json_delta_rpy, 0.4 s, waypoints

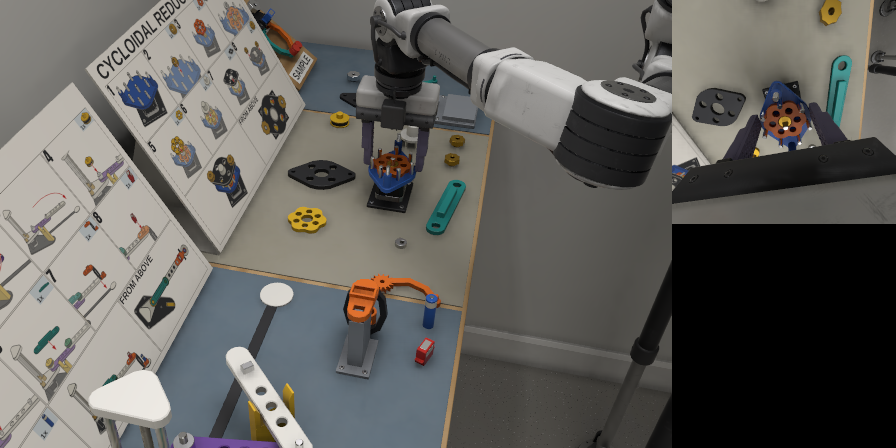R 609 95 64, -1 0 -100, -100 -9 1, 67. Camera 399 1013 697, 24 -74 -63, -95 -32 2

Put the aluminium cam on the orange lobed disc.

{"arm": {"position": {"x": -1.2, "y": 5.3, "z": 28.6}, "rotation": {"roll": 0.2, "pitch": 0.1, "yaw": 0.0}}}
